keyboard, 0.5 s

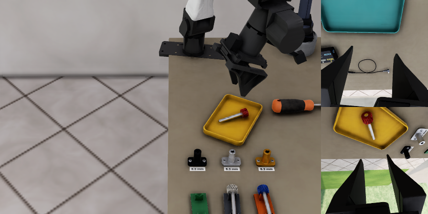R 172 638 792, -43 89 -13, 29 0 -96, 44. L 611 633 655, 2 100 5, 97 0 -23, 75. Camera 744, -1 66 75, 100 2 0

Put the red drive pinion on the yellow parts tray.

R> r21
